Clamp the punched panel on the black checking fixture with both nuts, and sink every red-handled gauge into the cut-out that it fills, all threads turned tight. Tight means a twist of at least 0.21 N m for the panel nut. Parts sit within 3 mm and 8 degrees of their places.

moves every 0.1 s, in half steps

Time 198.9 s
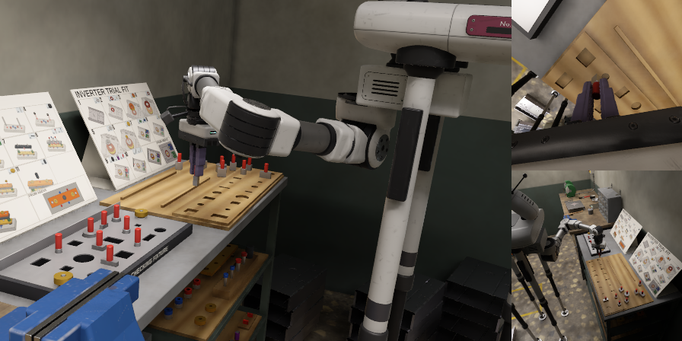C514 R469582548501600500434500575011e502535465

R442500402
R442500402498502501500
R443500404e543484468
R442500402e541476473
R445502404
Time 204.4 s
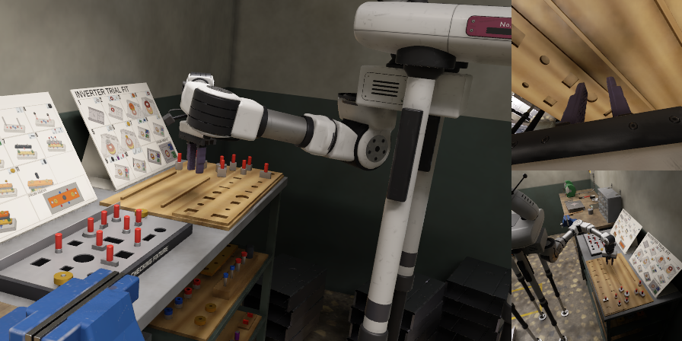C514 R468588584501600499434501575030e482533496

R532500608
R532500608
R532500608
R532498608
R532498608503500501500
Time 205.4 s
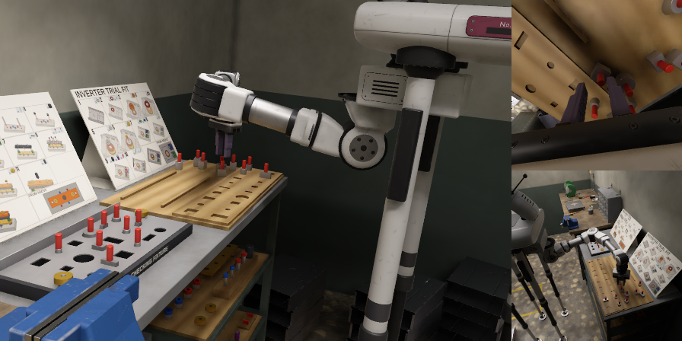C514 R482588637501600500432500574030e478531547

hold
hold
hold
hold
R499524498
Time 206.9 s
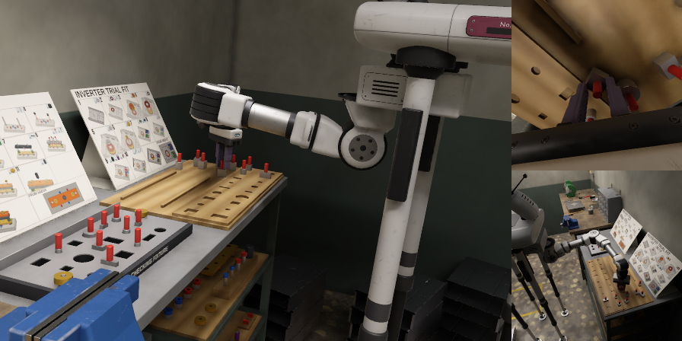C514 R483598638499600500433500574020e478536548

hold
hold
hold
hold
R500468500
R499436496
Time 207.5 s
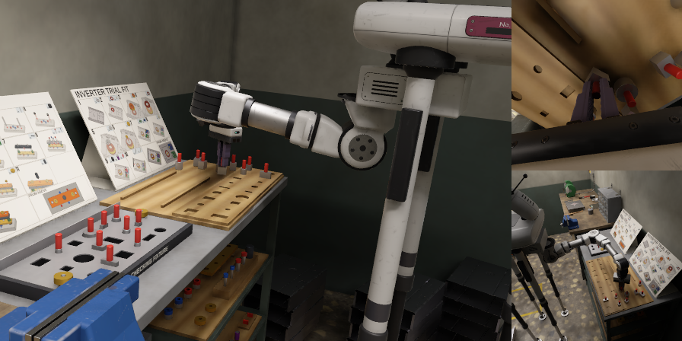C514 R482594638499600500433500574011e478535548

R495420476
R489426451500502500500
R482452421499504498500
R477480399499506498500
R476498389500506500500
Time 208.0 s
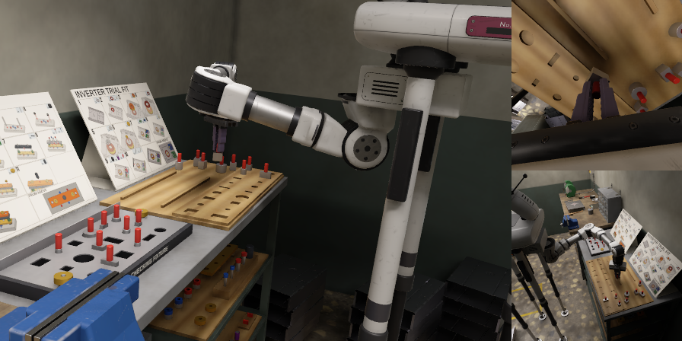C514 R478581619500600500435499576011e477528532

R477500387500506500500e500512390
R477500387497506499500e507512392
R475500387497506499500
R476500389499506498500
R476500389500506500500
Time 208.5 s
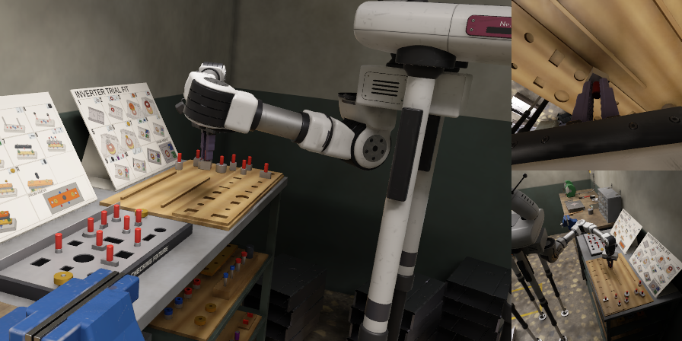C514 R473581590500600500439500579011e480530503

R475500387500506500500
R475500387498506501500
R476500389497506499500
R476500389497506499500
R476500389500506500500
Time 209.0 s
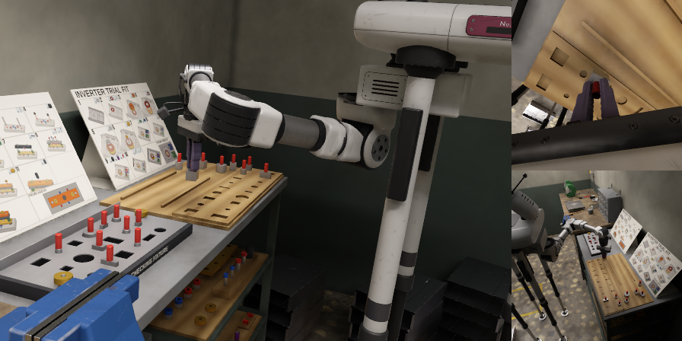C514 R466582560500600500444500583011e492533477

R476498389500504500500
R476498389500504500500
R476500389498506501500
R476500389497506499500
R476498389499506498500e566492448
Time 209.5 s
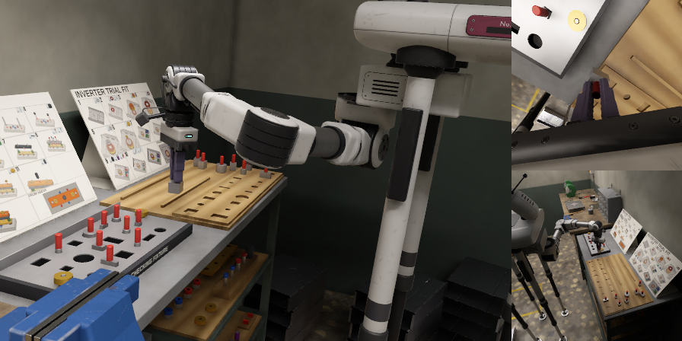C514 R460582531501600500448501585011e508537459

R476498389500506500500e568480454
R477498388498506501500e564486460
R476500389498506501500e552500469
R476500389
R476498389500504500500
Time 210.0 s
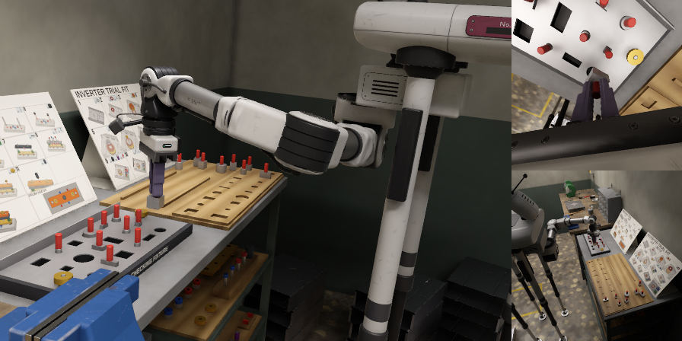C514 R454582501501600500452501588011e524536448

R476498389500506500500
R476500389498506501500
R476502391498506501500
R477514397498506501500
R480530411
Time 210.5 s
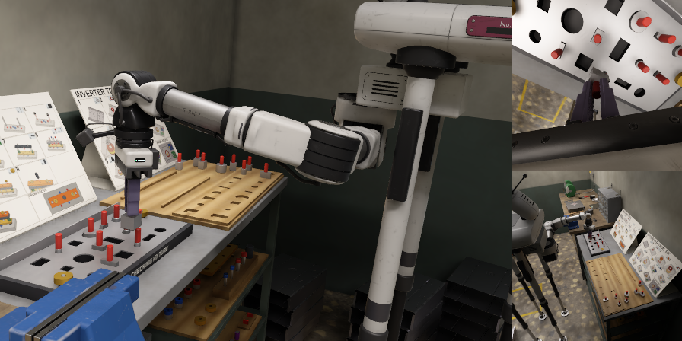C514 R448584472501600500457501590011e532538445

R488542447500502500500
R495544483
R500530500
hold
hold
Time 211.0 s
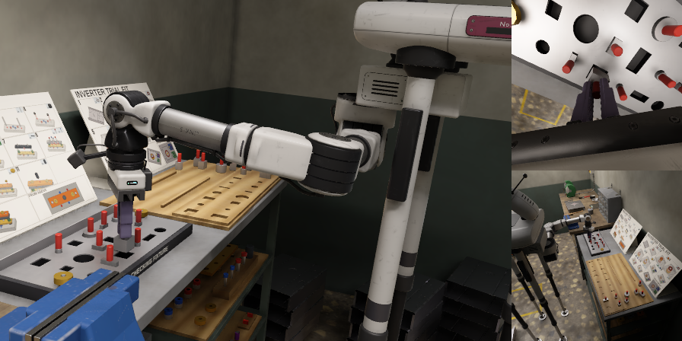C514 R448592468501600500458501591011e533542444

hold
R498500501
R500502500498500501500
R500506500
R500508500
R501510502
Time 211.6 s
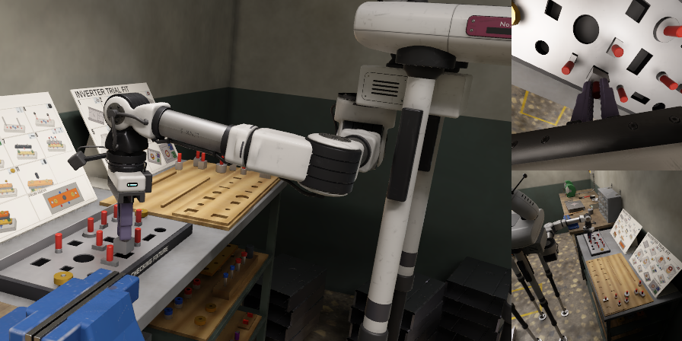C514 R448593468501600499458501591011e533543444

R501512502
R500510500
R500510500
R502510499
R500512500
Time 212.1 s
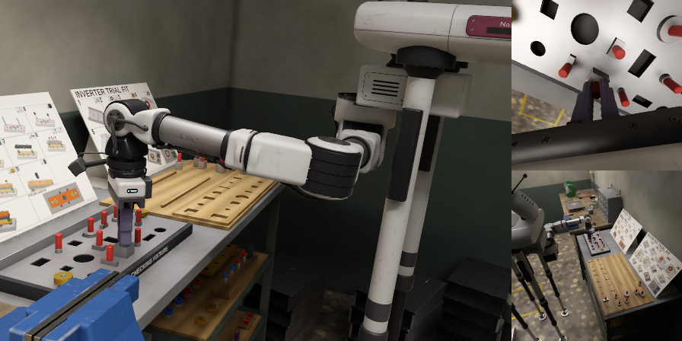C514 R448596468501600499458501591011e533544443

R500512500
R500512500
R500512500
R500508500
hold
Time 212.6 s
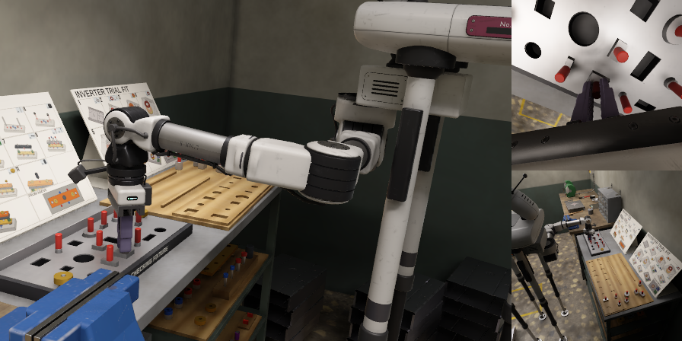C514 R448599468501600499458501591011e534546443

hold
R500500500
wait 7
R500500500500500500515
hold
hold
hold
hold
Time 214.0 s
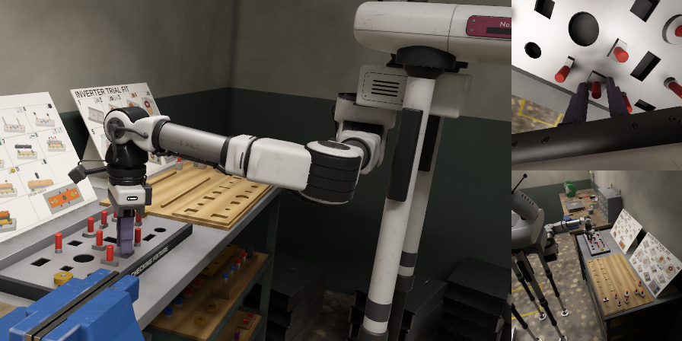C514 R448599468501600499458501591026e534546443

hold
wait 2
R500472500
R500448506
R501448540500498500500
R502466581499496498500
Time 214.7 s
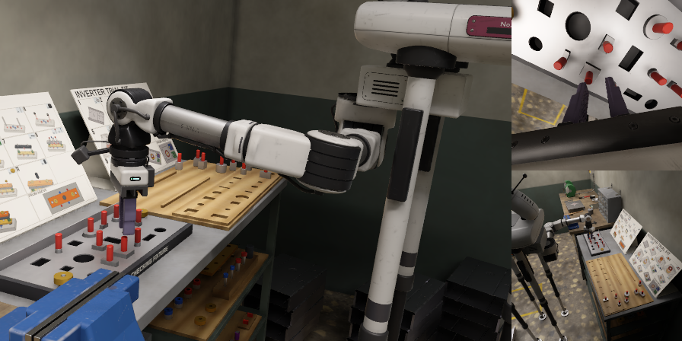C514 R448590474501600499457501590026e533542444

R500484603499494498500
R500496610500494500504
R500500610
R500500610502496499500
R500500610502494499500
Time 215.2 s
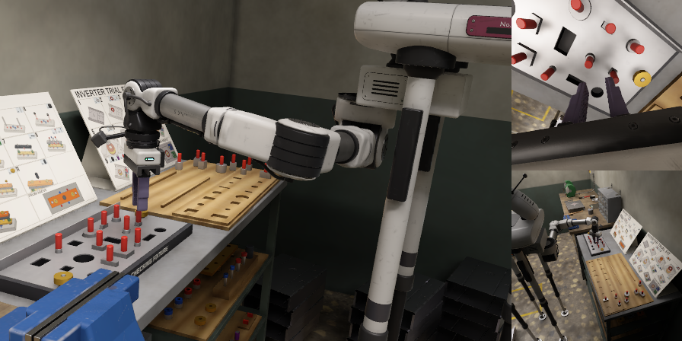C514 R447589502501600499453502588028e521539450

R500502610502494499500
R503502611500494500500
R502500609500494500500
R500500610501496502500
R500500610503496501500
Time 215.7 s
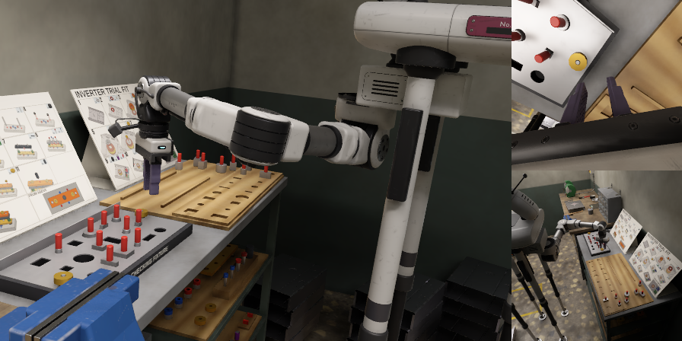C514 R447589532500600499448501586030e505537461

R502500609502494499500
R502500609502494499500e439502569
R500500610500494500500
R500500610
R500500610503496501500
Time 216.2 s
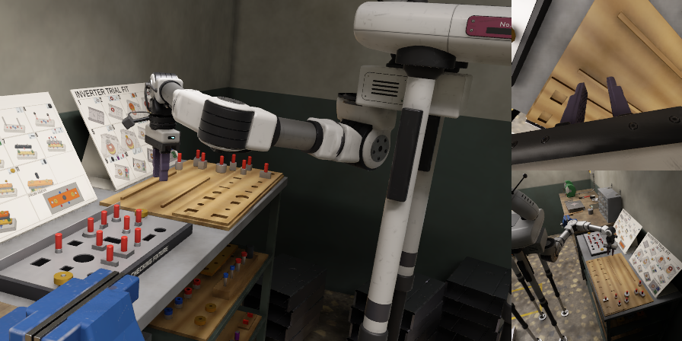C514 R447589561501600499444502583030e490536480

R500500610503494501500
R500500610500494500500
R502500609500494500500
R502500609
R500498610503496501500
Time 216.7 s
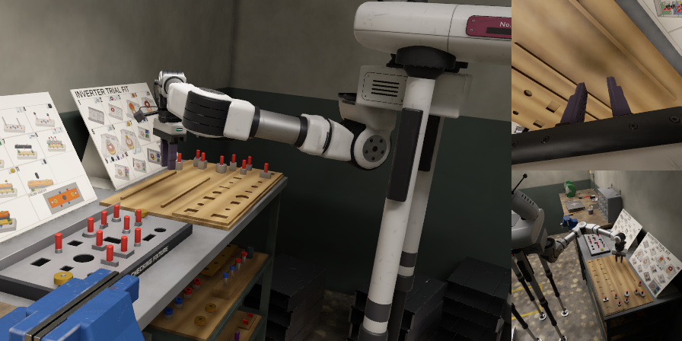C514 R447589590501600499440501580030e479535503

R500500610501494502500
R500500610501494502500
R500500610501494502500
R500500610502494499500
R502500609502496499500
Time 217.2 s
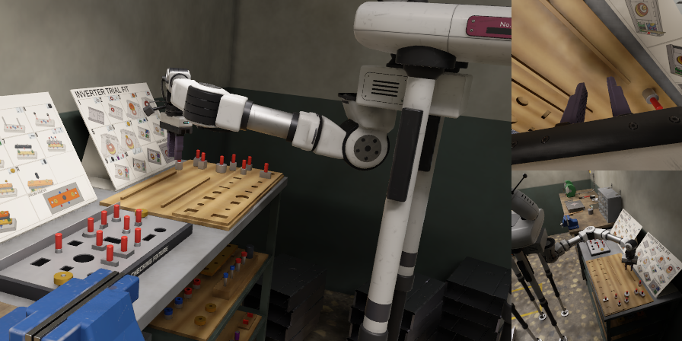C514 R447589619501600499436501577030e476535531

R502500609501496502500
R500500610501494502500
R500500603
R500500582503496501500
R501500556
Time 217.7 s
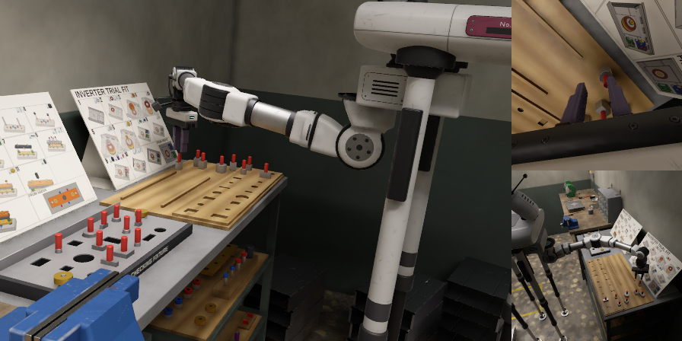C514 R447589644501600500433500574030e481536560

R498500529501498502500
hold
hold
hold
R499522503
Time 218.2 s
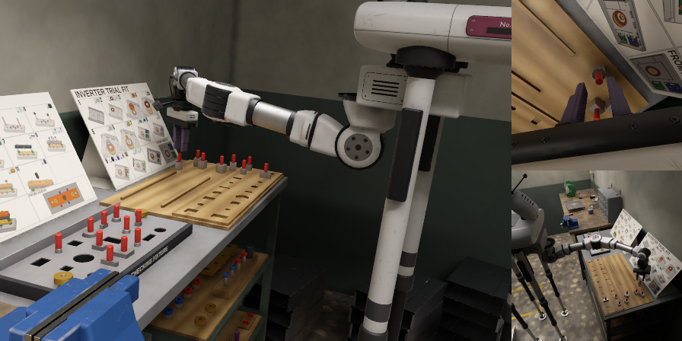C514 R447589646500600500432500574030e483536564

R496542506
R498548505
R499536503
R500520500
R499508498
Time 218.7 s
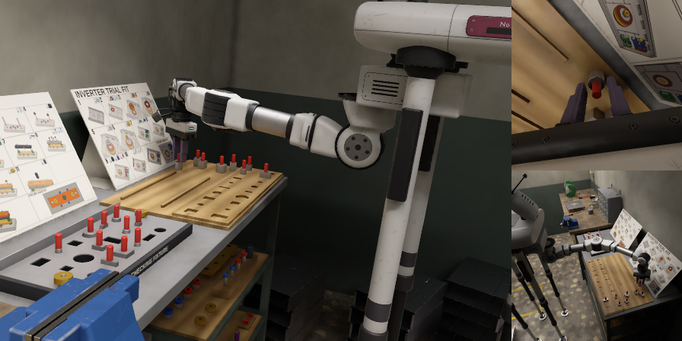C514 R446598647500600500432500574030e483541565

hold
R500500500500500500470
hold
hold
hold
